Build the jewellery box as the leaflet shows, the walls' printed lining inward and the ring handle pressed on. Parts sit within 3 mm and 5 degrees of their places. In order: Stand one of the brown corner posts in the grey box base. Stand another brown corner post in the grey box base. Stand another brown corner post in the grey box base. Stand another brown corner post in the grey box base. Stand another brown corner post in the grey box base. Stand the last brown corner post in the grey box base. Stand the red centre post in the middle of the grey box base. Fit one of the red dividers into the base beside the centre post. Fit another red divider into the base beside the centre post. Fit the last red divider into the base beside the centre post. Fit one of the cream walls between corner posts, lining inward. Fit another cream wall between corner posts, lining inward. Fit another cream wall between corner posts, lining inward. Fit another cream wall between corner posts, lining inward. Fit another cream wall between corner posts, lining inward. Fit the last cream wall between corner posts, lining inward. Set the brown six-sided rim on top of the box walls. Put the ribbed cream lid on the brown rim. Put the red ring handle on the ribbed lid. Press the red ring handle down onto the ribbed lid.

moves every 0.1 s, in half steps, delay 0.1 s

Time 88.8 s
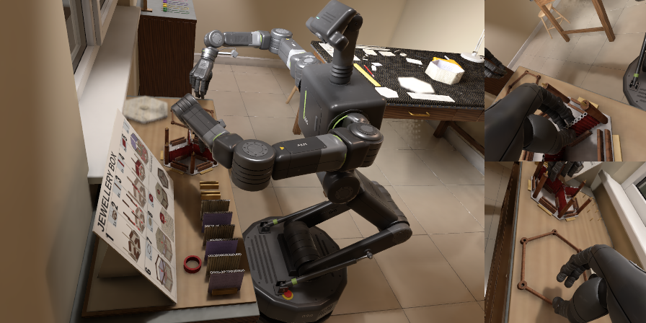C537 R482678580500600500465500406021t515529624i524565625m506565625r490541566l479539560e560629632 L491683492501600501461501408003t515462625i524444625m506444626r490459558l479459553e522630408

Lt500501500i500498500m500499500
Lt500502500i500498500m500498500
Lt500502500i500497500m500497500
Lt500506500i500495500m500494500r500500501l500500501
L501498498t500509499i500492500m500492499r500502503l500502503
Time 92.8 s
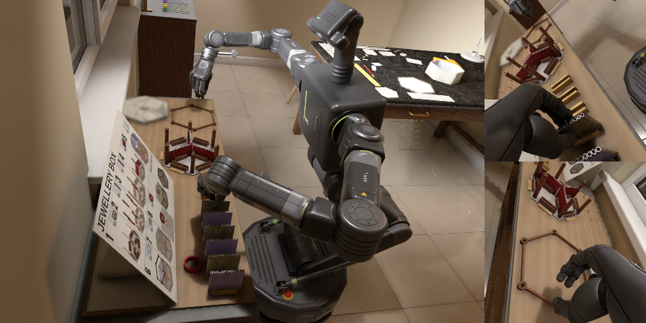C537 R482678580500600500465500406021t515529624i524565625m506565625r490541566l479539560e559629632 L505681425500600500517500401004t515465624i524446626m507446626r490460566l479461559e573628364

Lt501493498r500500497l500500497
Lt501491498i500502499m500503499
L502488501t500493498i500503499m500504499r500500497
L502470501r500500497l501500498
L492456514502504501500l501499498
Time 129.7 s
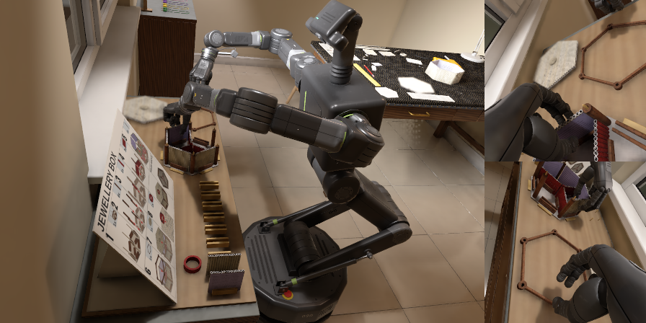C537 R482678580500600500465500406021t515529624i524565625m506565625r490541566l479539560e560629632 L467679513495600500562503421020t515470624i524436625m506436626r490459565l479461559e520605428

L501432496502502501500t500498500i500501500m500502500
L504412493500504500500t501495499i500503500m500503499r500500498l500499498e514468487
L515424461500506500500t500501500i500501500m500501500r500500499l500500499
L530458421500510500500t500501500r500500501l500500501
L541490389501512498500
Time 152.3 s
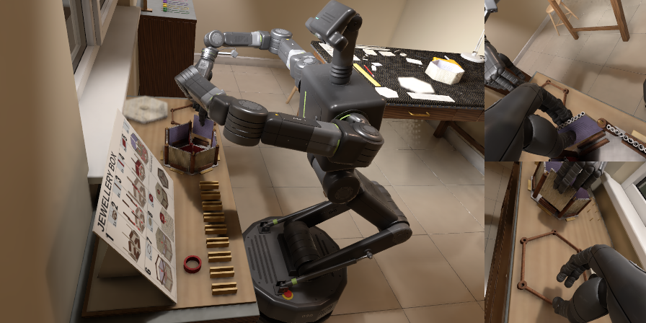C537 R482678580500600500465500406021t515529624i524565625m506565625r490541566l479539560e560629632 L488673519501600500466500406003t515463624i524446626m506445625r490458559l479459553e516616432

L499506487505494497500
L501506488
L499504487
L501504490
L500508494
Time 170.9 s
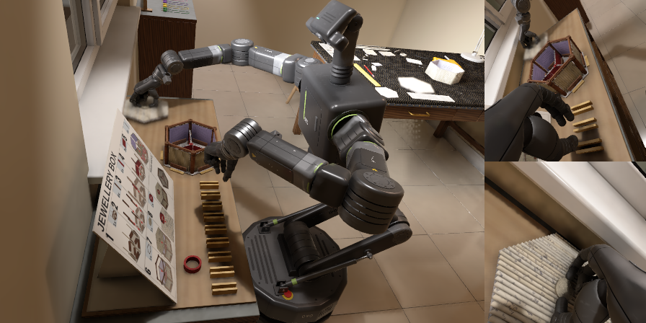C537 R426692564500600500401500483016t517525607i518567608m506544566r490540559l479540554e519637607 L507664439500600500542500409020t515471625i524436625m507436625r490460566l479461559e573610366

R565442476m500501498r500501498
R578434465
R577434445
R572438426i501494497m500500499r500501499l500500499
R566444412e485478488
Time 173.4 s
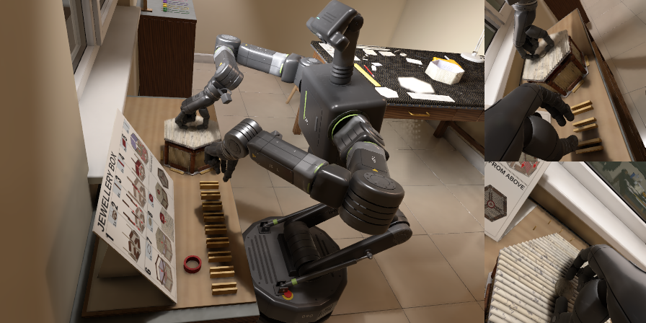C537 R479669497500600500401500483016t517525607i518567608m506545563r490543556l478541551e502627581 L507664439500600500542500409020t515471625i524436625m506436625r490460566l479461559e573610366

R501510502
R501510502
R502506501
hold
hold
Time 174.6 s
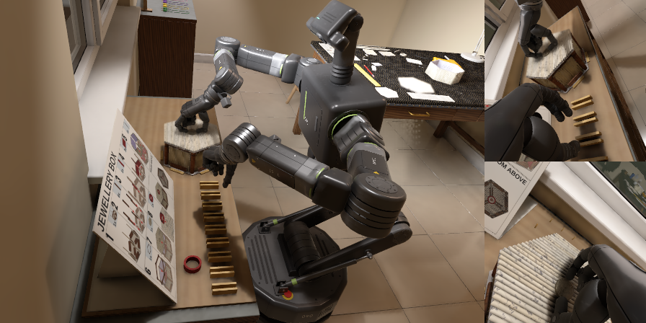C537 R479672497499600500401499483016t517525607i517567608m506545563r490543556l478541551e502629581 L506666435500600500542500409041t515481625i524425625m507425625r490460566l479461559e575611365

R501472502t500498500i500502500 L478528405498496499500
R503450511t500497500i500503500 L475530402498496499500e522522489
R510432540500498500500t499494500i499507500m500499504r500499504l501498502 L475530402500496500500e512514493
R520428572500496500500m500500506l501498505 L477530402500496500500e509512496
R525438598500494500500m500500506r500497505l501498505 L477528402498496501500
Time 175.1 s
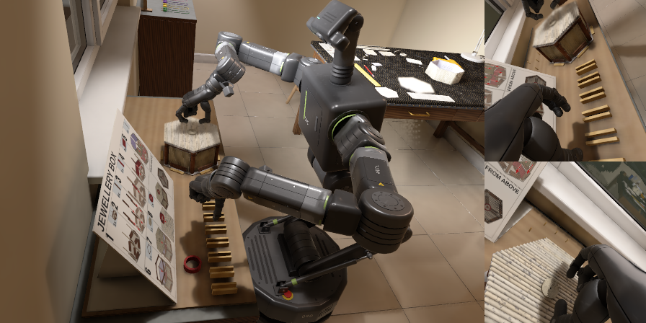C537 R480662502499600500402499483023t517520607i517572608m506544565r490542558l478540552e503625584 L500673411501600501545500411056t515488625i524418625m507417625r490460566l479461559e580618362

R529454612501494498500m500500506r500499505 L476528404498496501500
R529472620501494498500m500499505r500499505l500500502e581498613 L476528406498496499500
R531484622501494498500r500501503l500500502e597504616 L478526413500496500500
R531494622500492500500m500500502r500500502e612508607 L483520433
R529498614l500500502 L491512458498498501500
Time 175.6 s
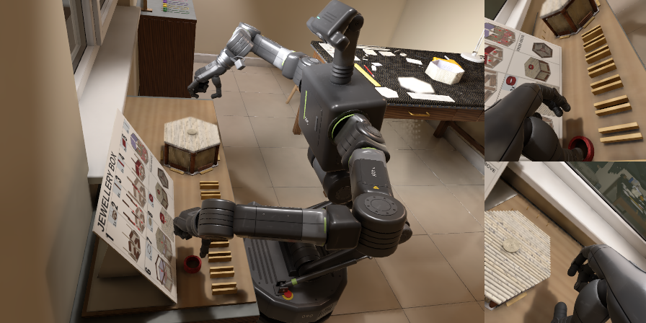C537 R487654529500600500403500478026t516518607i516575608m506543573r490540565l479539558e521622609 L494681388500600501548500412056t515488625i524418625m507417625r490460566l479461559e579621362

R523498589500496500500 L497504481
R517498561
R509500529501498498500 L500498500
hold
R499498502
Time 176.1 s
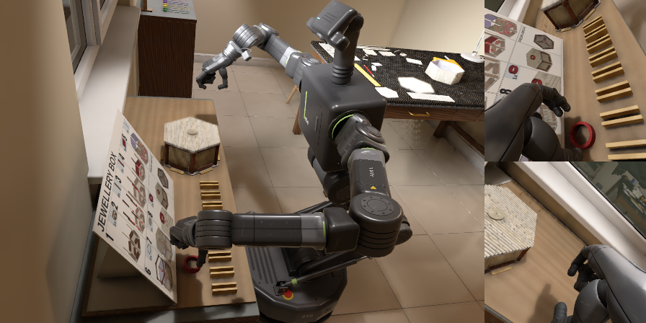C537 R492654546500600500403500475026t516518607i516575608m506544574r490540566l478539559e541625625 L493682384500600499549499413056t515488625i524418625m507417625r490460566l479461559e578622362

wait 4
L501498502
hold
hold
R502498501
hold
hold
L504506501502498501500
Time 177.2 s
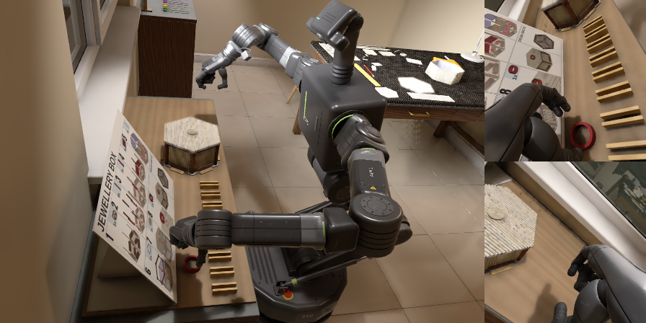C537 R491654546500600500403500475026t516518607i516575608m506544574r490540566l478539559e541625625 L493682384500600499549499413056t515488625i524418625m507417625r490460566l479461559e578622362

L504516499
L505530497
L503538497e496506501
L502538499e491502502
L502530501500500500500e491502502
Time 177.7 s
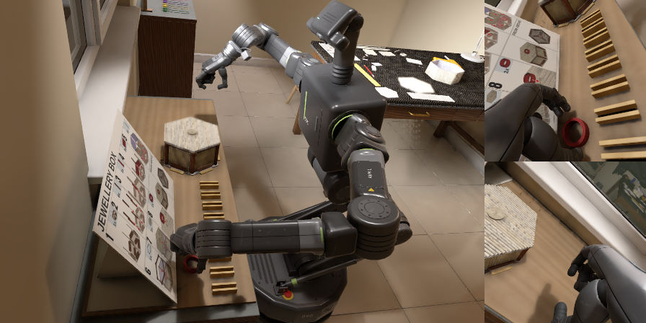C537 R491654545500600500403500475026t516518607i516575608m506544574r490540566l478539559e541625625 L494689384500600500549500413056t515488625i524418625m507417625r490460566l479461559e578623362

L502520501e496506501
hold
hold
Lt500498500i500501500m500501500
L501496502t500494500i500505500m500505500
hold
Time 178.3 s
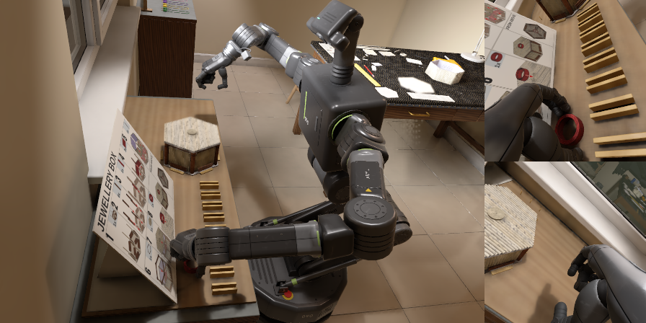C537 R491654546500600500403500475026t516518607i516575608m506544574r490540566l478539559e541625625 L494692383500600500550500413053t515487625i524419625m507419625r490460566l479461559e577624363

Lt500495500i500505500m500505500
Lt500496500i500505500m500505500
Lt500496500i500505500m500505500
Lt500496500i500505500m500505500
Lt500501500i500505500m500500499
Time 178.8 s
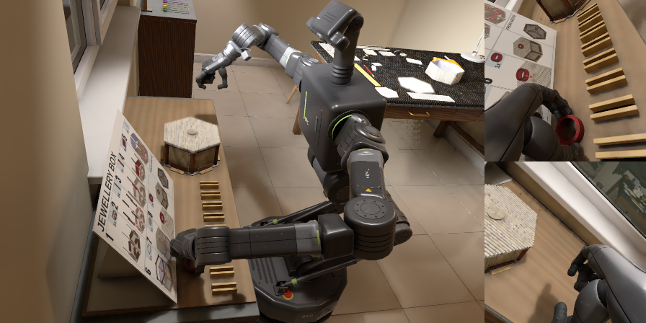C537 R491654546500600500403500475026t516518607i516575608m506544574r490540566l478539559e541625625 L494692384500600500550500413041t515481625i524426625m507425626r490460566l479461559e577624362

Lt500499500i500501500m500501500
Lt501491498i499503499m500504499r500500499l500500499
Lt501484497i499504499m500507499r500500497l500500497
Lt501488498m500505499l501500497
Lt500489498i499505499m500506498r500500497
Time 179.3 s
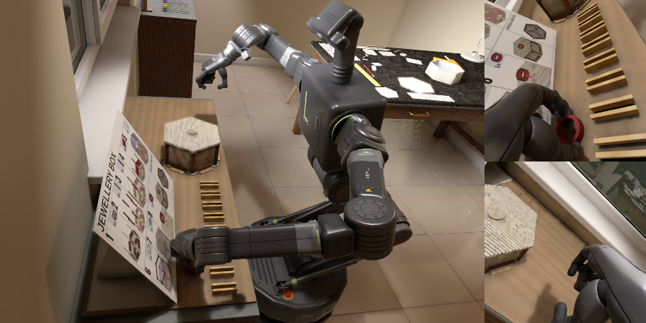C537 R491654546500600500403500475026t516518607i516575608m506544574r490540566l478539559e541625625 L494692384500600500550500413038t515480624i524427625m507426626r490460564l479461557e577624362

Lt500488498i499506499m499507498r500500497l501499497
hold
Lr500500497
Lr500500497l500500498
hold
L502492501i500505499r500499497l500500498
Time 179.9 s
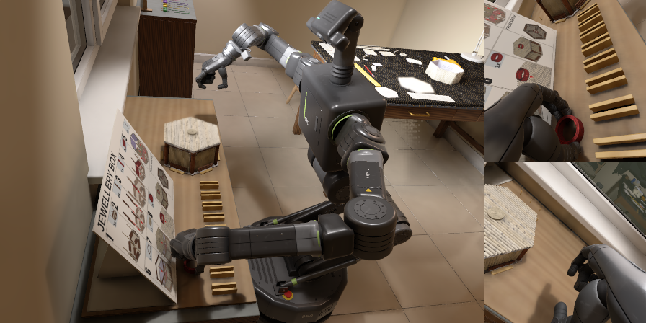C537 R491654546500600500403500475026t516518607i516575608m506544574r490540566l478539559e541625625 L494692384500600500550500413038t515480624i523428625m506426625r490460559l479460553e577624362

L501476502
L499460512
L495454540r499499499l500499499
L493456571
L490460597
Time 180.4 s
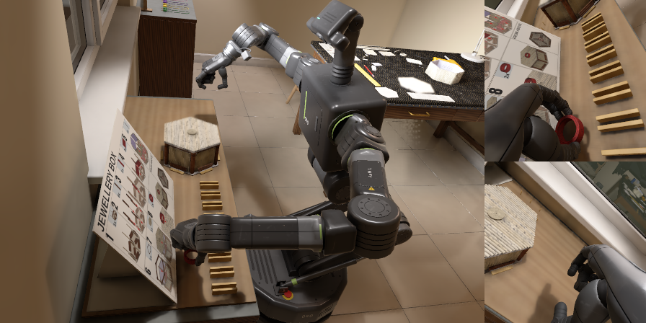C537 R491654545500600500403500475026t516518607i516575608m506544574r490540566l478539559e541625625 L493686388500600500550500413038t515480624i524428625m506426625r490459557l479459552e577622362

L489462609r500498499l500499499e477476508
L487462615e465470513
L487462615e465466515
L488462613e457468519
L488462611e452466524
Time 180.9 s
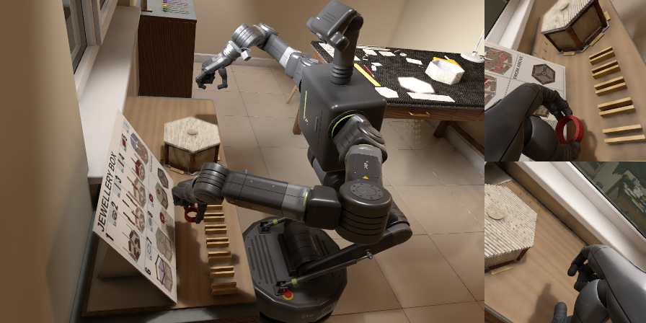C537 R491654546500600500403500475026t516518607i516575608m506544574r490540566l478539559e541625625 L489676418500600500550500413038t515480624i524428625m506426625r490457556l478458550e569615366

L486462610e446466531
L486462612e442458538
L486464610
L486462610
L486464610e440460554
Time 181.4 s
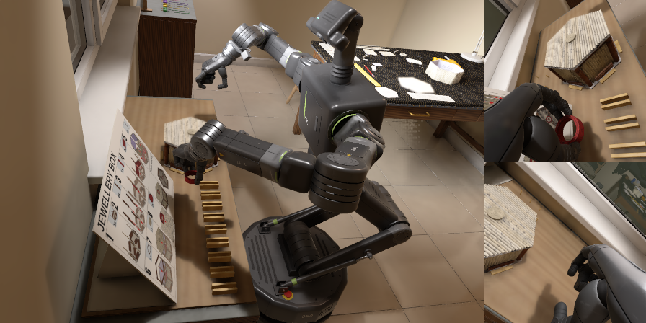C537 R491654546500600500403500475026t516518607i516575608m506544574r490540566l478539559e541625625 L486668442500600500550500413038t515480624i524428625m506426625r490457556l478458550e558607373

L485466614e439456562
L485474614t499488498m501507498e439456570
L487482615e440462577
L489488615e442466582
L491496616e446472585
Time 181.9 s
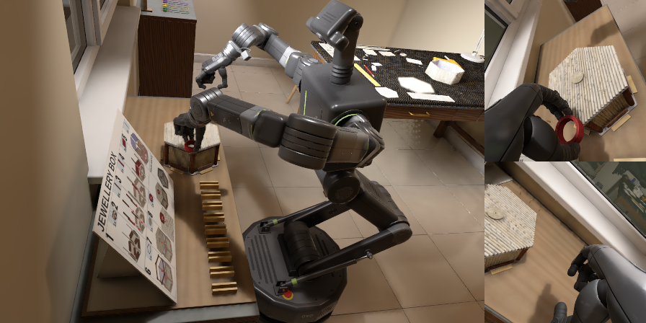C537 R491654546500600500403500475026t516518607i516575608m506544574r490540566l478539559e541625625 L482662474500600500550500413038t514480624i524428625m507426625r490457556l478458550e540595393

L492500612e448478590
L492502604t501488498e456484583
L494506581t501486497i499506499e466490572
L498504553m499508498e479496546
L500502523
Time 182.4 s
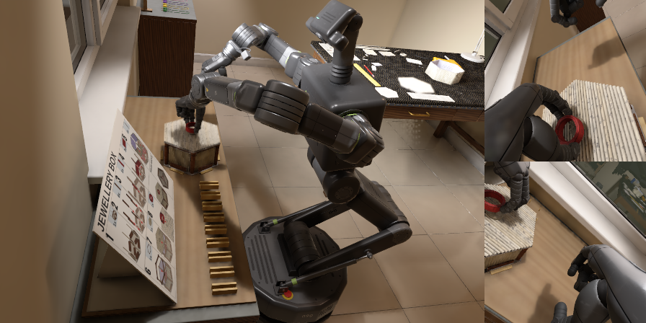C537 R491654546500600500403500475026t516518607i516575608m506544574r490540566l478539559e541625625 L480663496500600500550499413038t514480624i524428625m507426625r490457556l478458550e532591410

Lt501489498i499505499m499507498
Lm500507498
hold
Lt501488498
L502498499
hold
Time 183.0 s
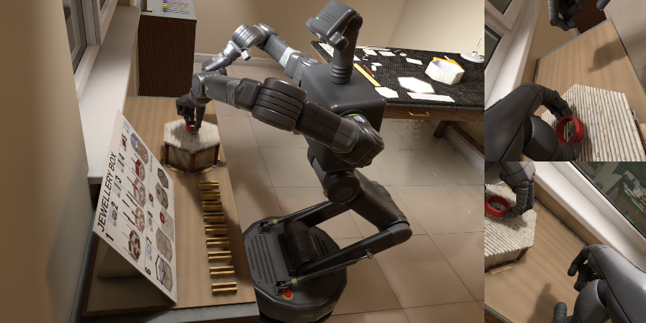C537 R491654546500600500403500475026t516518607i516575608m506544574r490540566l478539559e541625625 L480663498500600500550500413038t514480624i523428625m506426625r490457556l478458550e530591413

L503498497
hold
L503498497
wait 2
L501506496
L501514496
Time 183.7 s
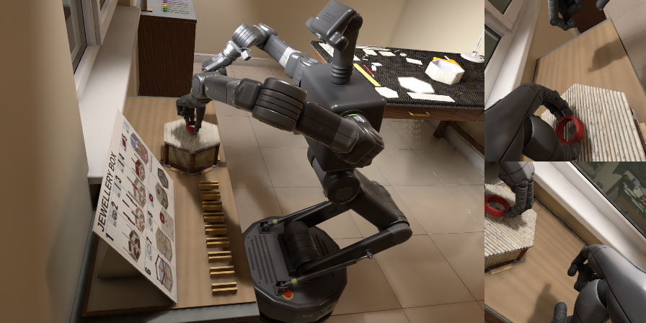C537 R491654546500600500403500475026t516518607i516575608m506544574r490540566l478539559e541625625 L480663497500600500550500413038t514480624i523428625m506426625r490457556l478458550e531591412

L501518496
L502514499
L502508499
L502506499t501491499i500504500m500505499
Lt500497500i500501500m500502500
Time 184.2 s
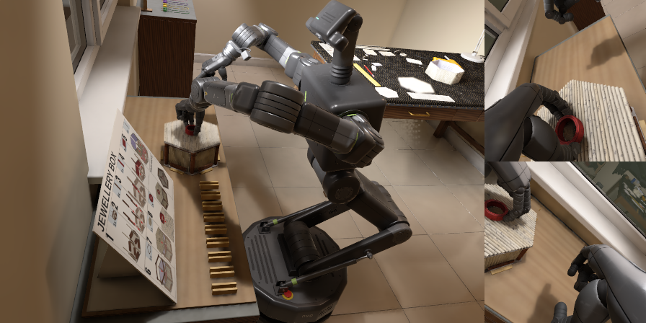C537 R491654546500600500403500475026t516518607i516575608m506544574r490540566l478539559e541625625 L480667497500600500550500413038t514480624i523428625m506426625r490457556l478458550e530593412

Lt500501500i500499500m500499500
Lt500501500
Lt500502500i500498500m500498500
Lt500502500i500497500m500497500
Lt500503500i500497500m500497500
Lt500502500i500497500r500501502l500501502
L502496499t500501500r500501504l500501503
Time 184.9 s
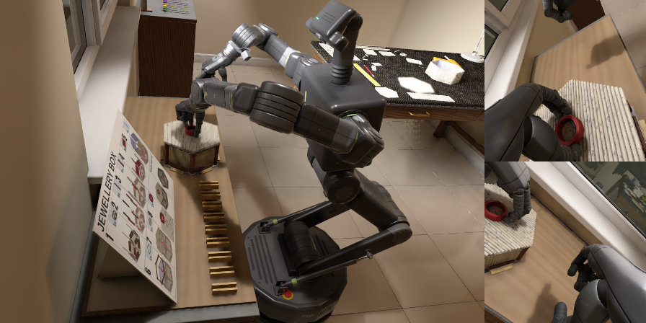C537 R491654546500600500403500475026t516518607i516575608m506544574r490540566l478539559e541625625 L480667497500600500550500413047t514485625i524424625m506422625r490457556l478458551e529593412

L502484501r500503505l501502506
L502472501t501496500i500503500m500503500r500502508l501502508
L502468499t501490500i500509500m500509500
L502474499t500487500i500512500m500512500
L502484499t500497500i500501500m500501500
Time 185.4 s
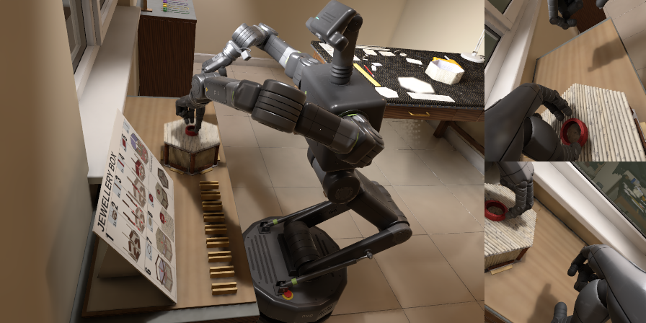C537 R491654546500600500403500475026t516518607i516575608m506544574r490540566l478539559e541625625 L480663497500600500550500413036t515479625i524428625m506427626r490460565l479461560e530592412

Lt500492498i500504499m500504498r500499499l500500498
Lt500497500i500503500m500504500r500500501l500500499
Lt500496499i500504499m500504499r500500501
Lt501492498i499505499m500504499r500500498l500499499
Lt500501500i500499500m499500500r500499500l500500501
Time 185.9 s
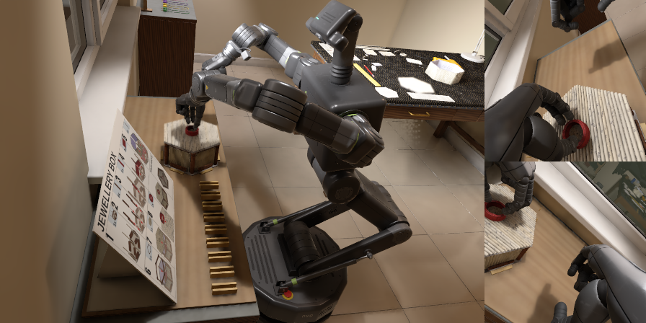C537 R491654546500600500403500475026t516518607i516575608m506544574r490540566l478539559e541625625 L480662497500600500550500413021t515471624i524435625m506434625r490460566l479461559e531591412

L503500497t500496499i500502500m500502500r500500499l501500500
L502506492t500504501i500498501m500498501r500500502l501500501
L502512492t500495499i500502499m500502499r500500499l500500499
L502514494t500503502i500499501m500500501r500500501l500500501
L502512499t500497500i500502500m500502500r500500499l500501500
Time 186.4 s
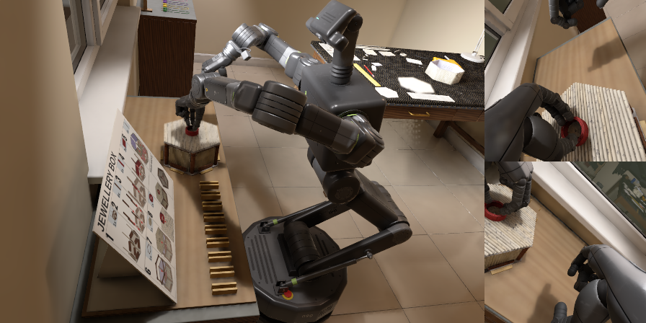C537 R491654546500600500403500475026t516518607i516575608m506544574r490540566l478539559e541625625 L480664496500600500550500413017t515467623i523436624m506435624r490460565l479461559e530592411

L502512499t501492498i500504499m500505499r500500498l500500498
L502520499t499504501i500498501m500499501r500500501l500500501
L503524497t499506501m500498501l500500501
L503528497i501495502
L504532495t499510502i501493502m500495502
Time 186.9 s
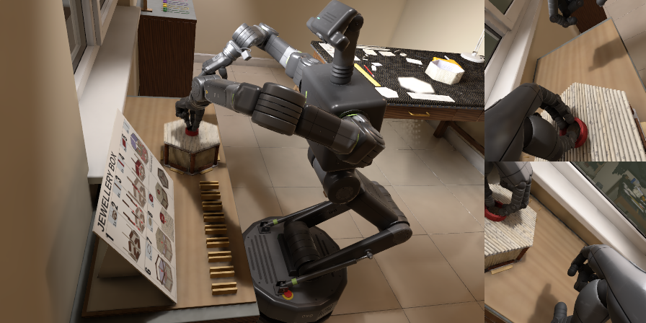C537 R492654546500600500403500475026t516518607i516575608m506544574r490540566l478539559e541625625 L480665497499600501550502413011t515466623i523441624m506439624r490460566l479461560e530593411

L504534493t500510502i501491503m500494502
L504538493i502489503m500493503
L504540493t500511502i502488503m501492503
Lt500512502i502487503m501491503
L504542493t500513502i502485504m501489504
R497500497 L497500497500500500500t499514502i502484504
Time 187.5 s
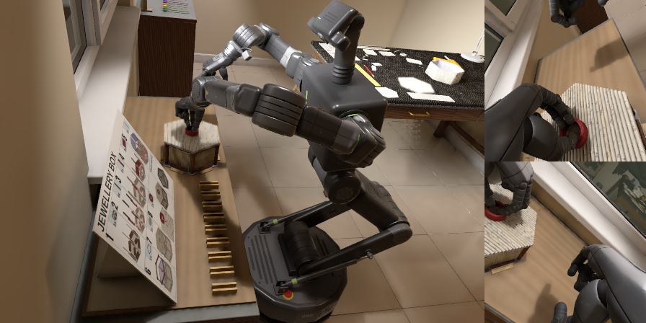C537 R492654546500600500403500475026t516518607i516575608m506544574r490540566l478539559e541625625 L480665497498600502550503413011t515467623i523441623m506440623r490460566l479461560e530594411

Lt499515503i502483505m501488505
L498502499t499516503i502483504m501488504
Li500502500m500498501
Li499509498m499505498
Lt498509501i499510498m499507498
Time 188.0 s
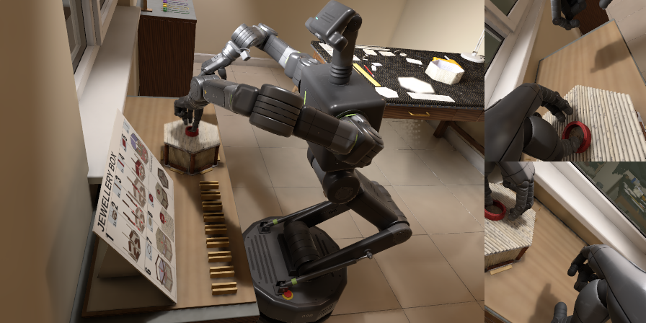C537 R491655546500600500403500475026t516518607i516575608m506544574r490540566l478539559e541625625 L479664498498600503550503414032t516473625i525425628m507428628r490460566l479461560e530594411

Lt499508501
R502498499 Lt499508501m500503499
hold
hold
Lt498508501
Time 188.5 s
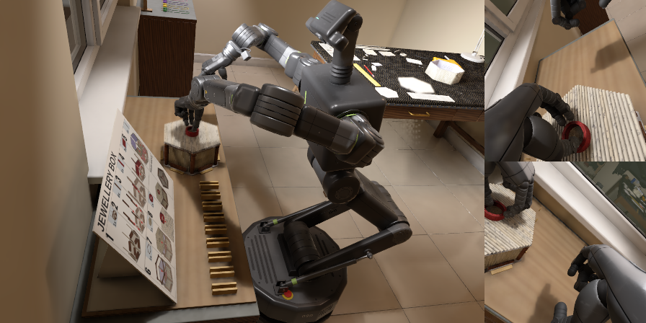C537 R491654546500600500403500475026t516518607i516575608m506544574r490540566l478539559e541625625 L479664498498600503550503414023t515473625i524435626m506435625r490460566l479461560e530594411

Lt498507501
hold
hold
hold
hold
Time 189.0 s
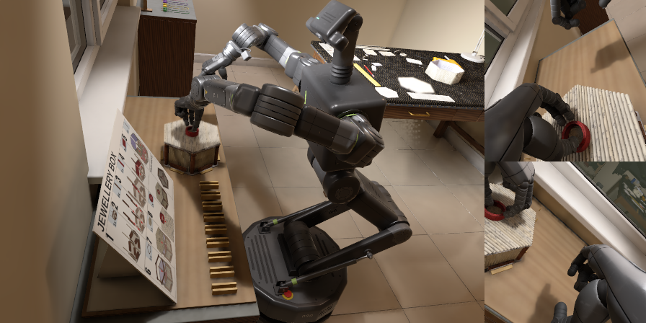C537 R491654546500600500403500475026t516518607i516575608m506544574r490540566l478539559e541625625 L479664498498600503550503414022t515472625i524435626m506435625r490460566l479461560e530594411

L504484495t499507501
L508466488
L525452461t499505501e530478465
L549456435t500497499e550476437
L566468412t501494499e566482417
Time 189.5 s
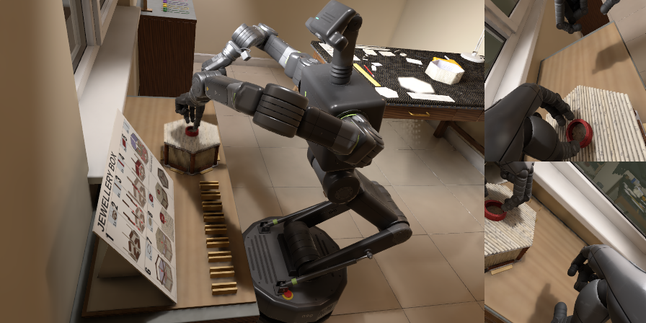C537 R491654546500600500403500475026t516518607i516575608m506544574r490540566l478539559e541625624 L480659495499600502550503413028t514478626i524435626m506435625r490460566l479461560e532592408

L569482407t501494499e569496413
L557490422e558504431
L540492445e545506450
L522496473
L509496490t500499500
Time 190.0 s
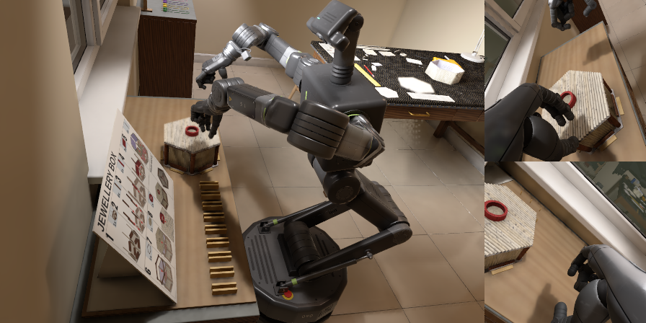C537 R491654546500600500403500475026t516518607i516575608m506544574r490540566l478539559e541625625 L494655476498600503550503414022t515472625i524435626m506435625r490460566l479461560e547590389

hold
hold
hold
hold
hold
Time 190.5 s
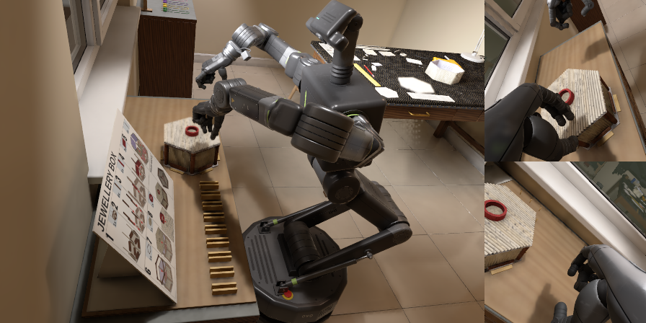C537 R491654546500600500403500475026t516518607i516575608m506544574r490540566l478539559e541625625 L495654475498600502550503413021t515471625i524435626m506435625r490460566l479461560e549590388

hold
hold
hold
hold
hold
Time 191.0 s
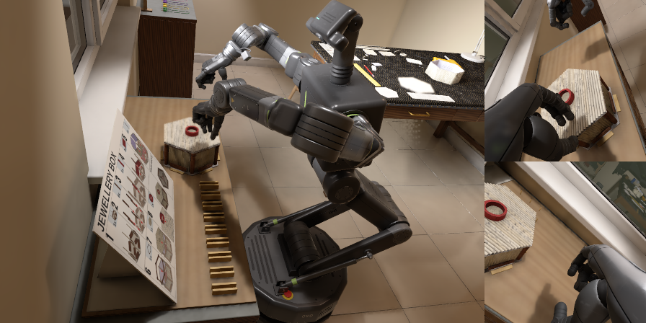C537 R491654546500600500403500475026t516518607i516575608m506544574r490540566l478539559e541625625 L495654475498600502550503413021t515471625i524435626m506435625r490460566l479461560e549590388

hold
hold
hold
hold
hold
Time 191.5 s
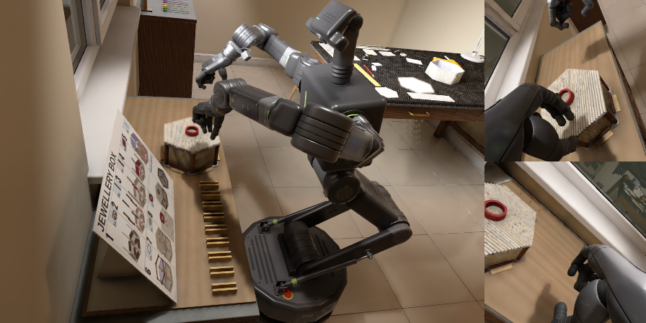C537 R491654546500600500403500475026t516518607i516575608m506544574r490540566l478539559e541625625 L495654475499600502550503413021t515471625i524435626m506435625r490460566l479461560e549590388

hold
hold
hold
hold
hold
